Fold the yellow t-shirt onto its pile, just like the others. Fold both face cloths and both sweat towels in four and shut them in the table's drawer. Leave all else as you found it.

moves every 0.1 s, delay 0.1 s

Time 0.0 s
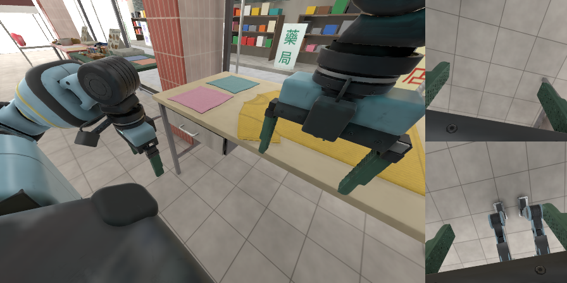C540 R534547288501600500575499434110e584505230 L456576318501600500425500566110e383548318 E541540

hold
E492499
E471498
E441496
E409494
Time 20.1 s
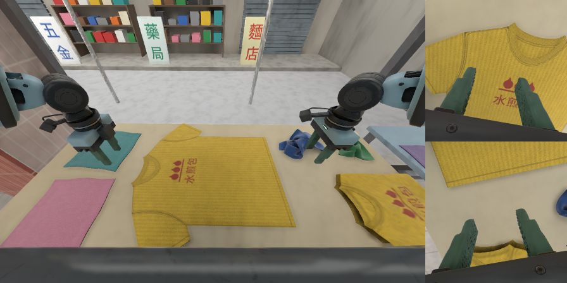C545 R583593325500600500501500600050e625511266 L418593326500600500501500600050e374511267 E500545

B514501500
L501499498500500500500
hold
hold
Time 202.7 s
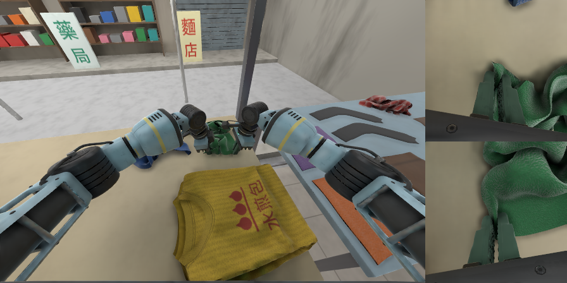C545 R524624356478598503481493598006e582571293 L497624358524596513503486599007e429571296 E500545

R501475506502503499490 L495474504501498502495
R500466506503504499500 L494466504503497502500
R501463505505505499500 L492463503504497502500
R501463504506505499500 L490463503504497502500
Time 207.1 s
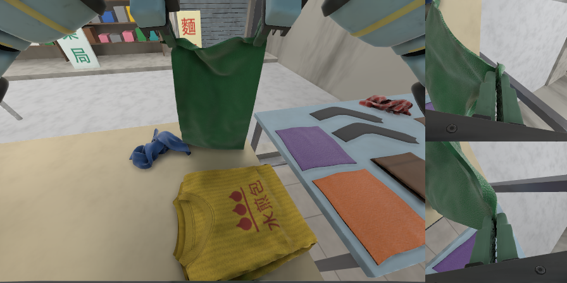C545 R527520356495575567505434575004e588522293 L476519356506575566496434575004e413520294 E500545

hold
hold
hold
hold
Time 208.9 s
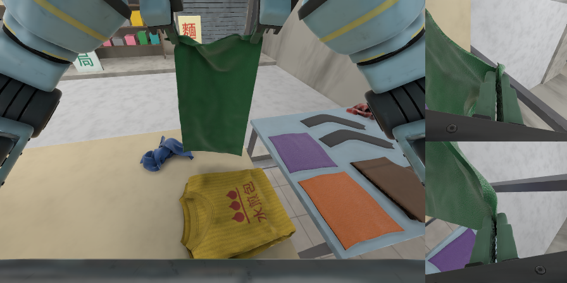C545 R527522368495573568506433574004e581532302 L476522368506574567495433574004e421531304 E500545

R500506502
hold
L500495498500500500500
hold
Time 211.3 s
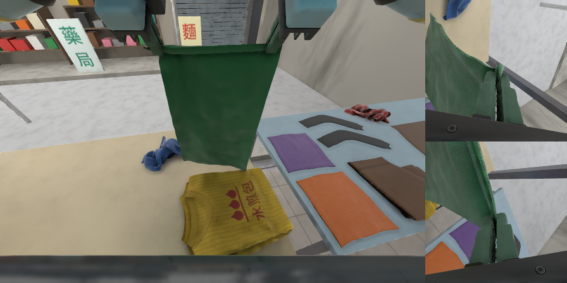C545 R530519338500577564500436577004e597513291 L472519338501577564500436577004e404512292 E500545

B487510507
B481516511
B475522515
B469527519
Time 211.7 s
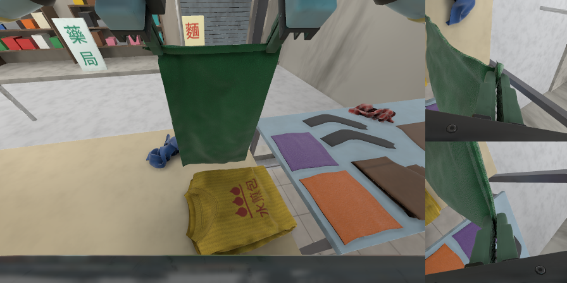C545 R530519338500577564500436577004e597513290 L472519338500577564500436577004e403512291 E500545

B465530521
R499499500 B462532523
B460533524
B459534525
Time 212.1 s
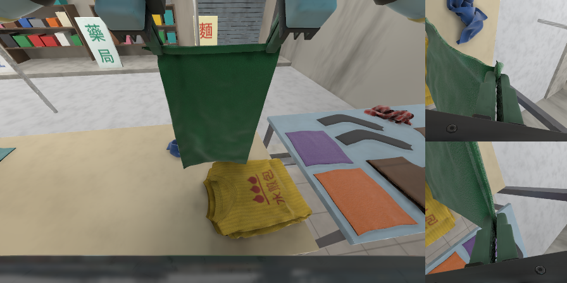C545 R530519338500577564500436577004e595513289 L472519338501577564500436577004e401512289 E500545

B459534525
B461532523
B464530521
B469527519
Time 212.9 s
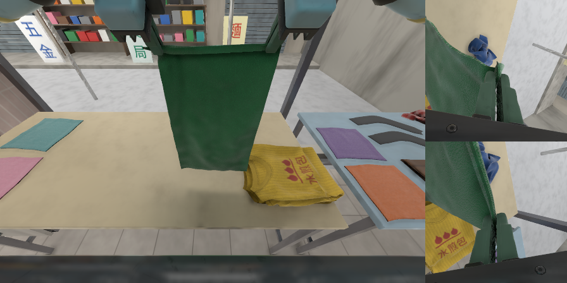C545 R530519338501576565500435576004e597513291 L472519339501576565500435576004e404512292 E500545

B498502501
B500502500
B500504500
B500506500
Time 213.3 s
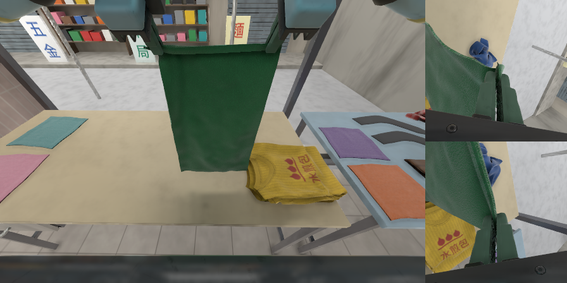C545 R530519338500576564500436576004e597513291 L472519339501577564501436577004e403512292 E500545

B499508500
B499510500
R501500501 B499512500
B499513500
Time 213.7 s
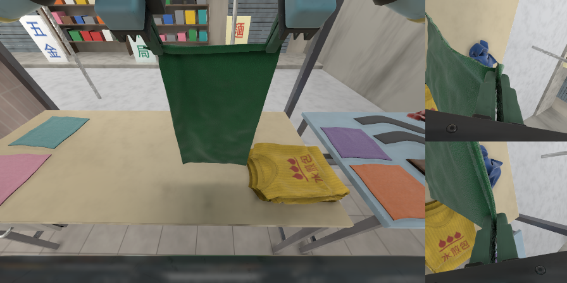C545 R530519338500576564500436576004e597513291 L472519339501576564501436576004e404512292 E500545

B499515500
B499517500
B499519500
B499520500
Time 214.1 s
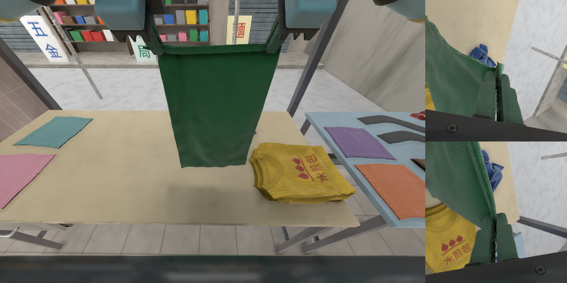C545 R530519338500576564500436576004e596513291 L472519339501576564501436576004e402512292 E500545

B499522500
B498524500
B498525500
B498527500
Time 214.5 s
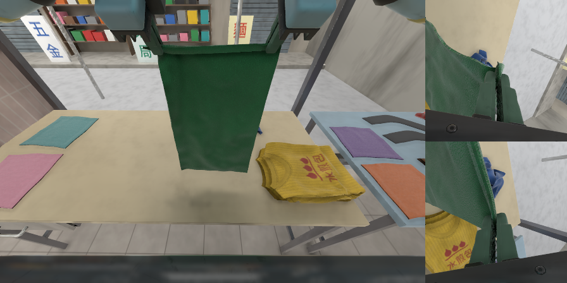C545 R530519338500576564500436576004e596513291 L472519339501577564501436577004e402512292 E500545

B498528500
B498530500
B498531501
B498532501
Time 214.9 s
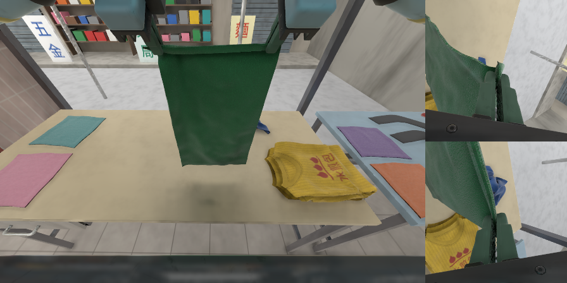C545 R530519338500576564500436576004e595513291 L472519339501576564501436576004e402512292 E500545

B498533500
B498534500
B498536500
B498537500
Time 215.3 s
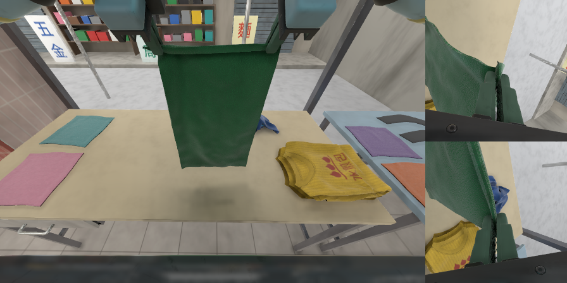C545 R530519338500576564500436576004e597513291 L472519339501576564501436576004e404512292 E500545

B498537500
B498537500
B498539500
B497539500
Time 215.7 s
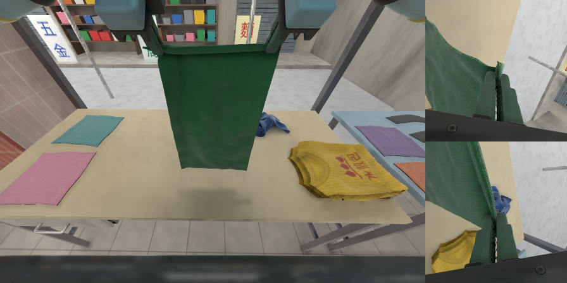C545 R530519338500576564500436576004e597513291 L472519339501576564500436576004e404512292 E500545

B497540500
B498540500
B498540500
B497540500
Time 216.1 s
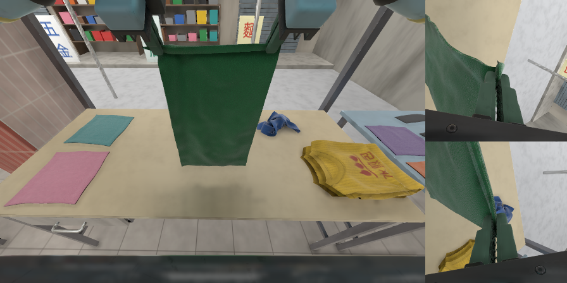C545 R530519338500576565500435576004e597513291 L472519339501576564500436576004e404512292 E500545

B497541500
B498541500
B498540501
B497540501
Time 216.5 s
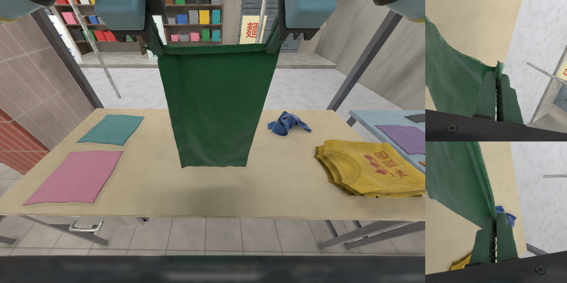C545 R530519338500576565500435576004e597513291 L472519339501576564500436576004e404512292 E500545

B497540500
B498540500
B498539500
B498539500
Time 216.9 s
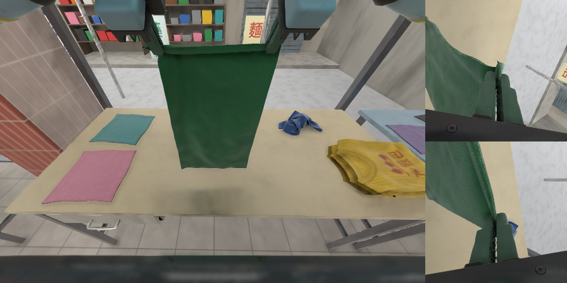C545 R530519338500576565500435576004e595513291 L472519339501576564500436576004e402512292 E500545

B498538500
B497537500
B497536500
B498536500
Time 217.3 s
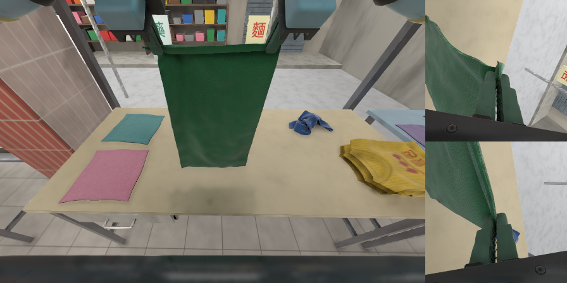C545 R530519338500576564500436576004e597513291 L472519339501577564500436577004e404512292 E500545

B498534500
B498533500
B498532500
B498531500
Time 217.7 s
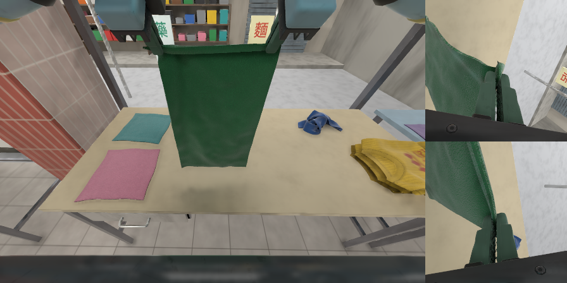C545 R530519338500576564500436576004e596513291 L472519339501577564500436577004e402512292 E500545

B498530500
B498529500
B498527500
B499525500
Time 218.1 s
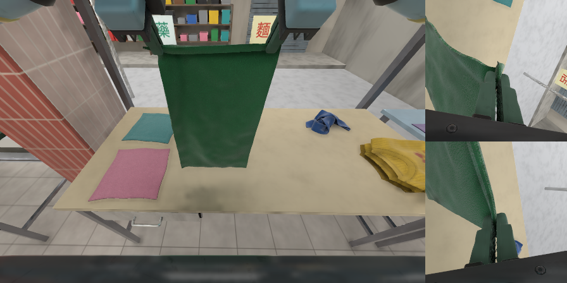C545 R530519338500576564500436576004e597513291 L472519339501576564500436576004e404512292 E500545

B499524500
B499523500
B499521501
B499519501
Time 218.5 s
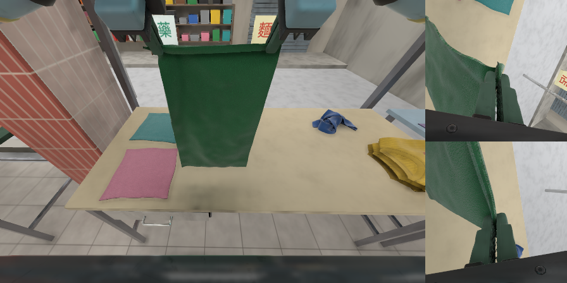C545 R530519338500576564500436576004e596513291 L472519339501576564500436576004e403512292 E500545

B498517500
B499515499
B499514500
B499512500
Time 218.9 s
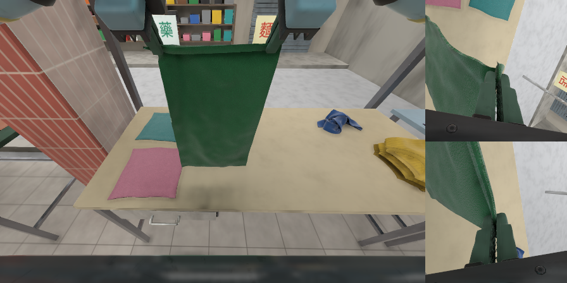C545 R530519338500576565500435576004e597513291 L472519339501576564501436576004e403512292 E500545

B499510500
B500508500
B500506500
B500504500
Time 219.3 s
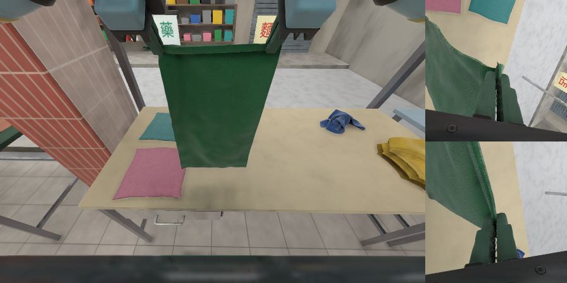C545 R530519338500576564500436576004e597513291 L472519339501576564500436576004e404512292 E500545

hold
hold
hold
R501500500 L501500500
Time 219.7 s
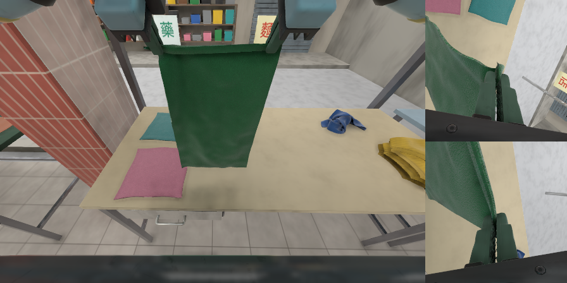C545 R530519338500576564500436576004e597513291 L472519339501576564500436576004e404512292 E500545

hold
hold
hold
hold
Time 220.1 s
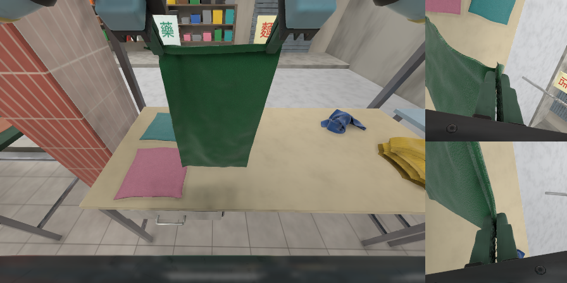C545 R530519338500576565500435576004e597513291 L472519338500576564500436576004e404512292 E500545

hold
hold
R500500500 L499500500
hold
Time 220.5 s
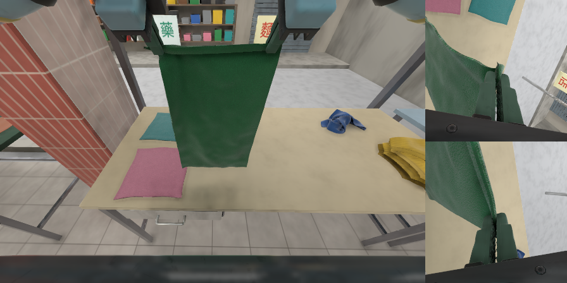C545 R530519338500576565500435576004e597513291 L472519339500576564500436576004e404512292 E500545

hold
hold
hold
hold
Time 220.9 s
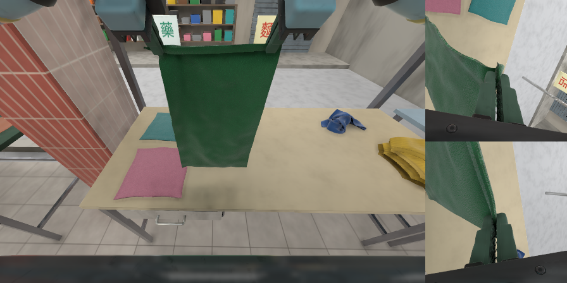C545 R530519338500576565500435576004e597513291 L472519339501576564500436576004e404512292 E500545

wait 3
R503500491499500500500e506494494 L503500491499500500500e499493497
R506501480497500500500e512487488 L506501481497500500500e499484492
R510503469495500500500e508491492 L510503470495500500500e500479488
R512506464492500500500e518483479 L513506464493500500500e502476486
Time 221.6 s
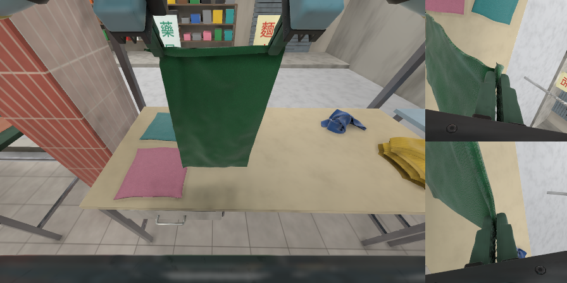C545 R531520333500578563501437578004e601511288 L474520334501578562501438578004e404507289 E500545

R512511465491500500500e521478473 L512511465492500500500e502478486
R510509466492500500500e518481474 L511509467492501500500e503478486
R509515470491500500500e513494485 L510515471491501500500e504489494
R508515475491501500500e510501492 L509515476491500500500e506495500
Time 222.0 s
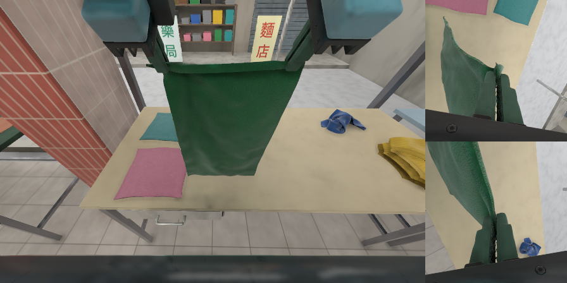C545 R535523319501584555501445584004e607504279 L478523320501584555501445584004e404499284 E500545

R507516481491501500500 L508516481491500500500
R506519484492500500500 L506519484492500500500
R505523487493500500500 L505523487493500500500
R504527490495500500500 L505527490494500500500
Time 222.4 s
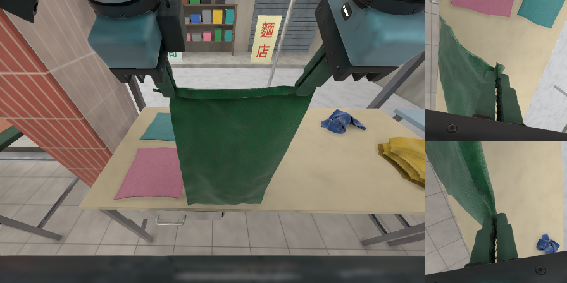C545 R539532309501590543502457590004e612507277 L482532310501590543501457590004e406500286 E500545

R503530495496500500500 L503530495496501500500
R502529501497500500500 L502529501497500500500
R501527510498500500500 L500526509
R500524518e502511505 L500523518
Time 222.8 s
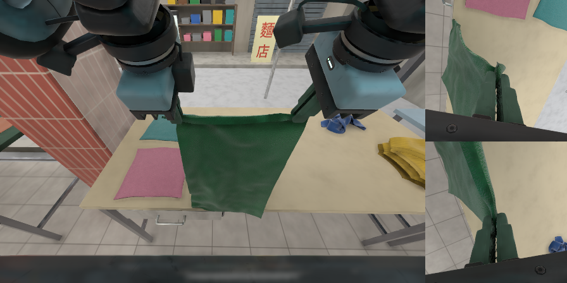C545 R540544308501592539502461592004e615514279 L483544309501592538502462592004e407506290 E500545

R500522524 L500522524
R501521527 L501522526e500512507
R501521526 L501521525
R501521523 L501520524
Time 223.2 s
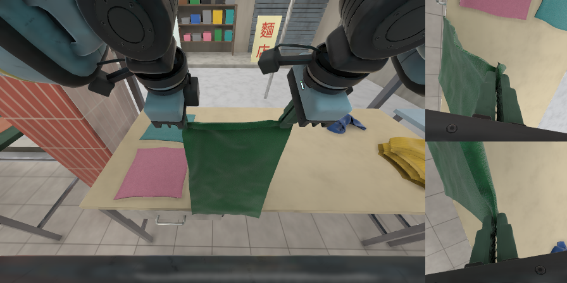C545 R540553317501593538502462593004e615517281 L483553318500593538502462593004e407510292 E500545

R500521522 L500521523
R500521523 L500521522
R500521523 L500521523
R501520523 L501520523e503519508
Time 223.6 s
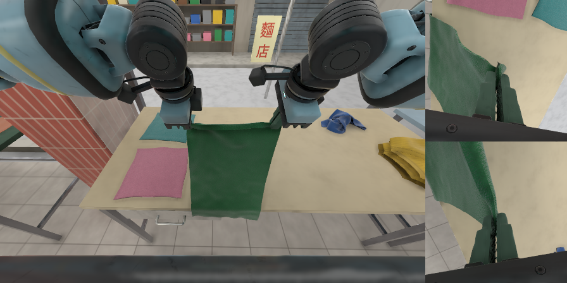C545 R541563328501592538502462592004e613525285 L484563329500593538502462593004e408518296 E500545

R501520524 L501521523e503517507
R501520524 L501520523
R501522523 L501521523
R500520523 L500520523500500499500
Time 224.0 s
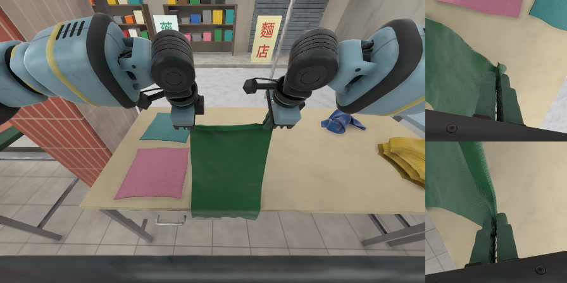C545 R541572338501593538502462593004e612529287 L484572339500593538502462592004e409524299 E500545

R501520523 L500521523
R501520522499500500500 L500520523499500500500
R500521522 L501521523
R501521523499500500500 L501521523499500500500
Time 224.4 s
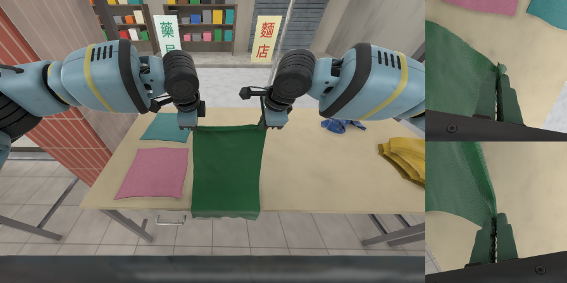C545 R541581348500593537502463593004e609534290 L484581349501593537502463593004e412530301 E500545

R501521523 L501521523
R500520523 L501520522499500499500
R500520523499500500500 L500520523
R501521523 L500521523499500500500
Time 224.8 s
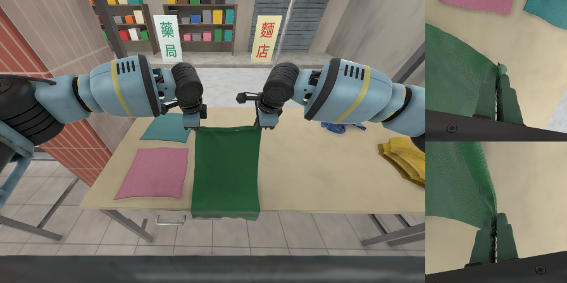C545 R541591359500593536502464593004e604540295 L484591360501593536502464593004e417538304 E500545

R501520523 L500521523e514510504
R501520522499500500500 L501520522e515509504
R500516518 L501515517
R500511513 L500512512499500500500
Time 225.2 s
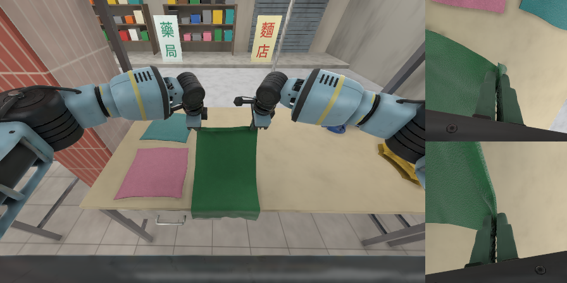C545 R541600369500594534502466594004e598545298 L484600370501594535502465594004e423542305 E500545

R500505506 L500505507
hold
hold
hold
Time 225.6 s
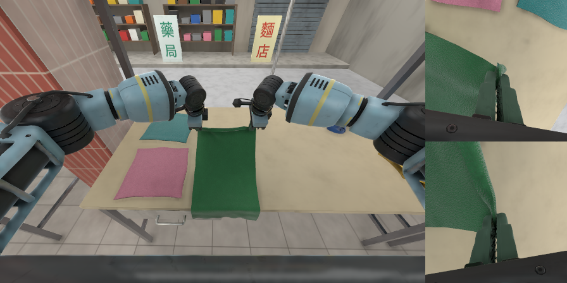C545 R541602371500594535502465594004e597546298 L485602373501594535502465594004e424543306 E500545

hold
hold
R500500500499500500500
hold
R500501502 L500501501
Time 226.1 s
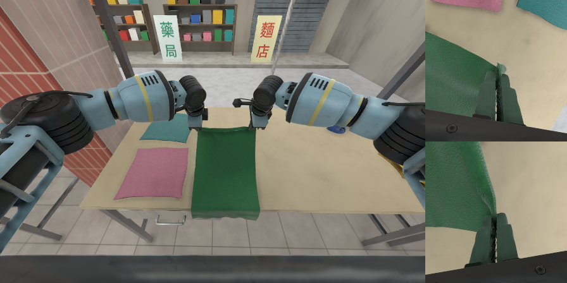C545 R541602371500594535502465594004e597546298 L485602373501594535502465594004e424543306 E500545

R500503506501500499500 L500503506501500500500
R500505512503500499500 L500506512503500500500
R501507518505500500500 L500508518505500500500
R502509522507501500500 L501510522506500499500
